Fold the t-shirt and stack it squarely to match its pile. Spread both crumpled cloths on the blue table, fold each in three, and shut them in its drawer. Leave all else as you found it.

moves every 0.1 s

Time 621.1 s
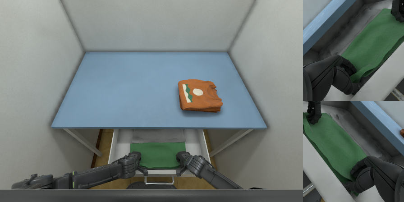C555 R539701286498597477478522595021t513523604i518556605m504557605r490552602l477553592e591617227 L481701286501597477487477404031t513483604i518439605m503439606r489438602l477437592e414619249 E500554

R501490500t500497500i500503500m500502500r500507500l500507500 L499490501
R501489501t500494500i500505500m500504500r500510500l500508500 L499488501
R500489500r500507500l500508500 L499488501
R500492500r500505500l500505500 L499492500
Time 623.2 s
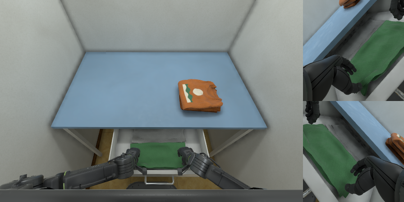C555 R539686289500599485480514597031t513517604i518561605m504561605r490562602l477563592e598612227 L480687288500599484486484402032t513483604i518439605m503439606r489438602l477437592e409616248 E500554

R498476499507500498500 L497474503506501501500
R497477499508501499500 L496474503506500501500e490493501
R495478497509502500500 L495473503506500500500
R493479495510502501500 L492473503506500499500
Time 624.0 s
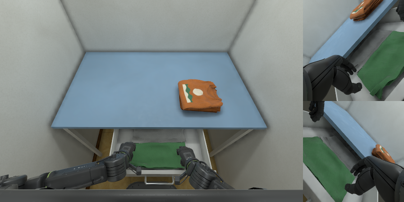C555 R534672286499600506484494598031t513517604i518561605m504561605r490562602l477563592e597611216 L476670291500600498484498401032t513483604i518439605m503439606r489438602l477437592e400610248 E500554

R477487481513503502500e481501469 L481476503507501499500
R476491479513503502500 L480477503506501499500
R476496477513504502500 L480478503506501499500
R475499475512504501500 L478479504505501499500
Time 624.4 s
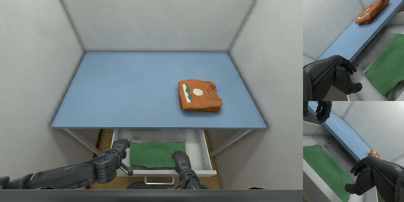C555 R527669280498598520488479597031t513517604i518561605m504561605r490562602l477563592e590611205 L469662293501600505483505402032t513483604i518439605m503439606r489438602l477437592e393604246 E500554

R472502471512505501500 L477480503505501499500
R471504468512505501500e467498469 L476481503505502500500
R470506467513505501500e469498474 L475482503505502500500
R472507469513505501500e473499482 L476484503505502500500
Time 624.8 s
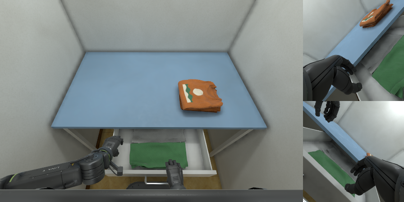C555 R518669271498594533494467594031t513517604i518561605m504561605r490562602l477563592e580610195 L462656294502599510481510402032t513483604i518439605m503439606r489438602l477437592e386596244 E500554

R475508472513504501500 L478486503505501499500
R479509477511503501500 L481488503504501499500
R484512482508502501500 L484490503503501499500
R489516487506502501500 L487492503
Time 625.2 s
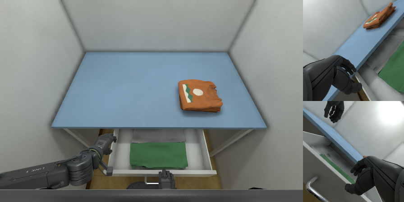C555 R511672264499589545498455589031t513517604i518561605m504561605r490562602l477563592e573611192 L455652295503599515480515403032t513483604i518439605m503439606r489438602l477437592e381588243 E500554

R492519491e493511512 L489494503502500500500
R494520494503501500500e496513517 L491495502
R496519496e498512518 L493496502
R498517497502500500500e498510515 L495497502
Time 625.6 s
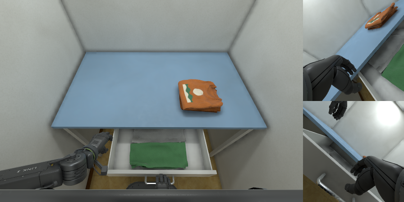C555 R508678261499587549499451587031t513517604i518561605m504561605r490562602l477563592e571614196 L452650296503599517480517403032t513483604i518439605m503439606r489438602l477437592e379584242 E500555

R499514498501500500500e497507511 L497498501
R500511499 L498499501
hold
hold
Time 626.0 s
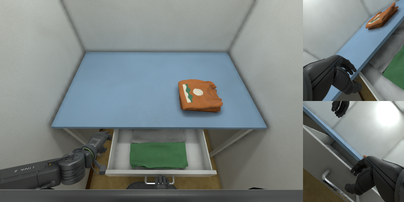C555 R508682261500587550499450587031t513517604i518561605m504561605r490562602l477563592e570616199 L451650296503599517480517403032t513483604i518439605m503439606r489438602l477437592e378583242 E500554

hold
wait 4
R502500500 L502500500
hold
hold
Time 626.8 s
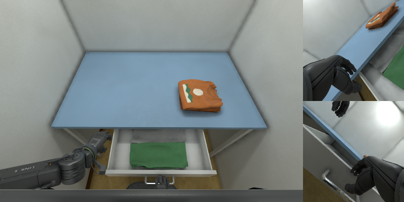C555 R508683261500587550499450587031t513517604i518561605m504561605r490562602l477563592e570616199 L451650296503599517480517403032t513483604i518439605m503439606r489438602l477437592e378583242 E500554

hold
hold
R500504500
R500508500
R500514501
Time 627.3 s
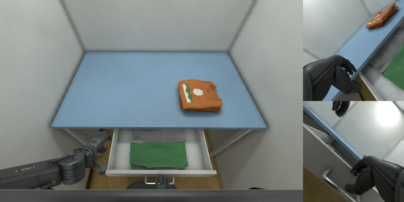C555 R508684261500587550499450587031t513517604i518561605m504561605r490562602l477563592e570617200 L451650296503599517480517403032t513483604i518439605m503439606r489438602l477437592e378583242 E500554

R501518502
R501521502500501500500e492508513
R501522502e491509514
R500522503
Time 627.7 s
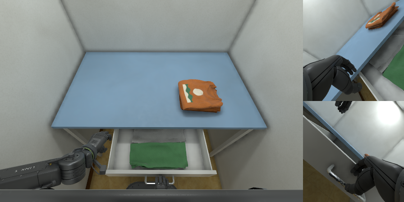C555 R508690261500587550500450587031t513517604i518561605m504561605r490562602l477563592e567619203 L451650296503599517480517403032t513483604i518439605m503439606r489438602l477437592e379583242 E500554

R501522502500500500500
R501519502
R501515501
R501509501
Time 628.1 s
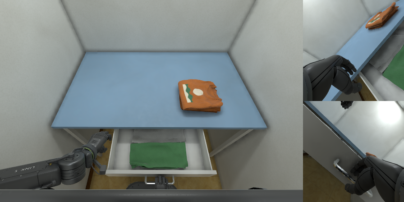C555 R508696262500586550500450586031t513517604i518561605m504561605r490562602l477563592e564621207 L451650296503599517480517403032t513483604i518439605m503439606r489438602l477437592e379583242 E500554

hold
hold
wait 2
Rt500505500i500496500m500495500r500495500l500495500
hold
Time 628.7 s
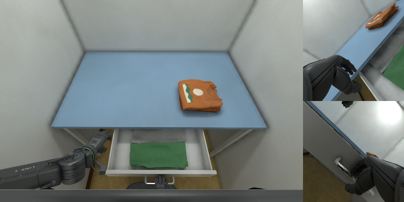C555 R508697262500587550500450587030t513518604i518560605m504560605r490561602l477562592e564621207 L451650296503599517480517403032t513483604i518439605m503439606r489438602l477437592e379583242 E500554

Rt500505500i500496500
Rt500505500i500496500m500495500r500495500l500495500
Rt500504500i500496500m500495500r500495500l500495500
Rt500504500i500496500r500495500
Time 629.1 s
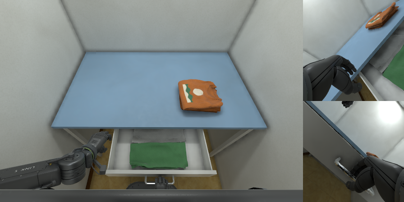C555 R508697262500587550500450587019t513524605i518555605m504555605r490555602l477557592e564621207 L451650296503599517480517403032t513483604i518439605m503439606r489438602l477437592e379583242 E500554

Rt500504500i500496500m500495500r500495500l500495500
Rt500504500i500496500m500495500r500495500l500495500
Rt500504500i500496500m500495500r500495500l500495500
Rt500505500i500495500m500495500r500495500l500495500
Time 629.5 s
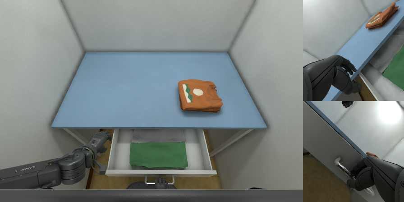C555 R508697262500587550500450587007t513529605i518550605m504548605r490548602l477550592e564621207 L451650296503599517480517403032t513483604i518439605m503439606r489438602l477437592e379583242 E500554

Rt500505500i500495500m500495500r500495500l500495500
Rt499505500i500495500m500495500r500495500l499497500
Ri500495500r500500499l500501500
Rt500507497i500497499m500499499r500498499l500498499
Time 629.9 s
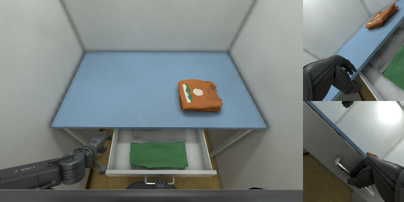C555 R508697262500587550500450587000t513532605i518545606m504543606r489545603l477548592e564621207 L451650296503599517480517403032t513483604i518439605m503439606r489438602l477437592e379583242 E500554

Rt502520491i499491495m500497497r501496498
Rt504529483i498485491m500493495r501495498
Rt504530483i498485492r501495498
Ri498486493l501496499
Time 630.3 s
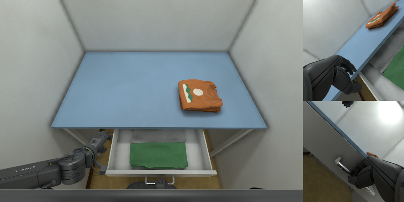C555 R508698262500587550499450587000t513536603i520542604m503541603r490544602l477548592e564622207 L451650296503599517480517403032t513483604i518439605m503439606r489438602l477437592e379583242 E500554

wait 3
Rt504529483l500497499
R501498501
R501498503
R501498506
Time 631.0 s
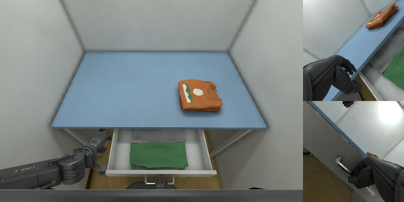C555 R508698262500587550499450587000t513536603i518543604m502541603r490544602l477548592e564622208 L451650296503599517480517403032t513483604i518439605m503439606r489438602l477437592e379583242 E500554

R501498509
R501498513
R501498517
R501498522
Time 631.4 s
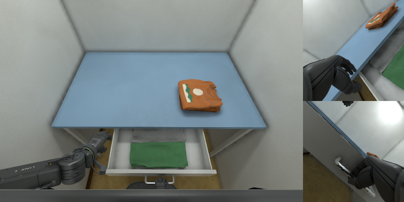C554 R508698265500587550499450587000t512533604i518540603m503538602r490541601l477546591e564622210 L451650297503598517480517404032t513483604i518439605m503439606r489438602l477437592e379583243 E500554

R501498526
R501498528
R501498530
R501498531
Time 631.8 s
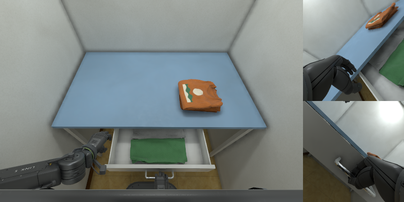C554 R508698271500586550499450586000t512533604i517539603m503538602r490541601l477546591e563623212 L451650297503599517480517404032t513483604i518439605m503439606r489438602l477437592e379583243 E500554

R501497531
R501497531
R501497532
R501497532
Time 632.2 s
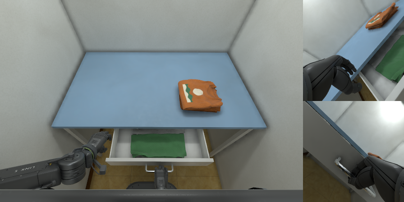C554 R508698279500587550499450587000t512533604i517539603m503538602r490541601l477546591e563624215 L451650297503599517480517403032t513483604i518439605m503439606r489438602l477437592e379583243 E500554

R501497532
R501497531
R501497531
R501497531
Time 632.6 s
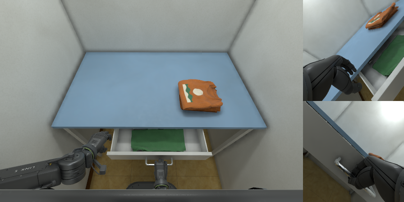C554 R508698286500586550500450586000t512533604i517539603m503538602r490541601l477546591e562625219 L451650297503599517480517403032t513483604i518439605m503439606r489438602l477437592e378583243 E500554

R501497531
R501497532
R501497532
R501497532
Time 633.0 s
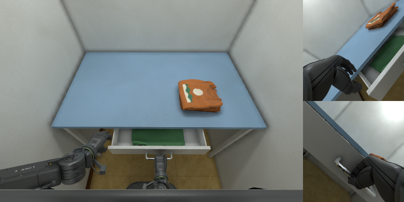C554 R508698294500587550500450587000t512533604i517539603m503538602r490541601l477546591e561626223 L451650297503599517480517403032t513483604i518439605m503439606r489438602l477437592e379583243 E500554

R501497531
R501497531
R501497531
R501497531
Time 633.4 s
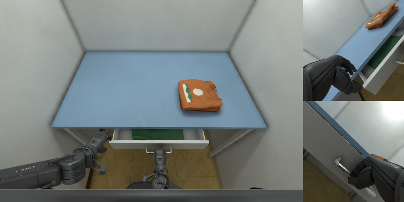C555 R508698302500587550500450587000t512533604i517539603m503538602r490541601l477546591e560627228 L451650297503599517480517403032t513483604i518439605m503439606r489438602l477437592e378583242 E500554

R501497531
R501497530
R501497529
R501497526
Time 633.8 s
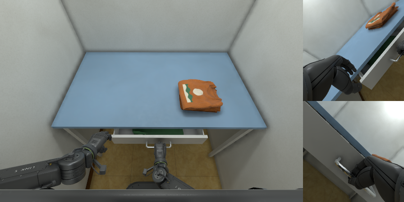C555 R508698309500587550500450587000t512533604i517539603m503538602r490541601l476546591e558627232 L451650297503599517480517403032t513483604i518439605m503439606r489438602l477437592e378583242 E500554

R501497524
R501497521
R501497518
R501497516
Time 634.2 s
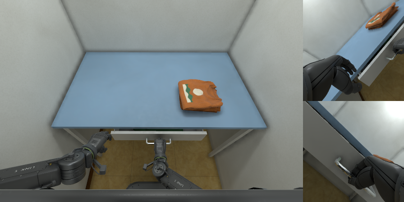C555 R508698315500586550499450586000t512533604i517539603m503538602r490541601l476546591e557627236 L451650297503599517480517403032t513483604i518439605m503439606r489438602l477437592e379583242 E500554

R500497514
hold
hold
hold
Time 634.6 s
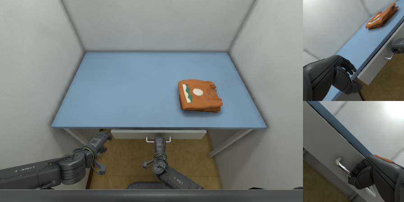C555 R508698316500587550500450587000t511533604i517539603m503538602r490541601l476546591e556627237 L451650297503599517480517403032t513483604i518439605m503439606r489438602l477437592e378583242 E500554

hold
R501497507
R501497509
R501497510
R501497511
R501497511
